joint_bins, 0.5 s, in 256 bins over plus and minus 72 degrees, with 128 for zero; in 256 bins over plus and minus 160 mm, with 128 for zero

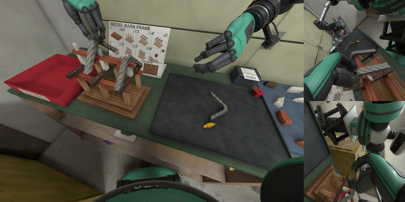R joints -18 123 26 103 -5 82 17, 409 -178 278, 30 70 -65, -94 34 -7, 29, tips 15 25 124, 24 69 125, 7 69 126, -10 40 66, -21 39 59. L joints 103 30 -63 55 118 -110 -76, 542 161 305, 2 -5 -100, 42 91 -3, 15, tips 15 -34 126, 21 -64 127, 4 -64 127, -10 -40 67, -22 -39 59. Torso joints 241. Base. Camera 136 -7 447, 62 -6 -78, -9 -100 1

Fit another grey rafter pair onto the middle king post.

128 128 128 128 128 128 128 77 128 128 128 128 128 128 128 128 128 128 128 128 128 128 128 128 128 128 128 128 128 128 1 128 128 128 128 128 128 128 128 128 128 128 128 128 128 128 128 128 128 128
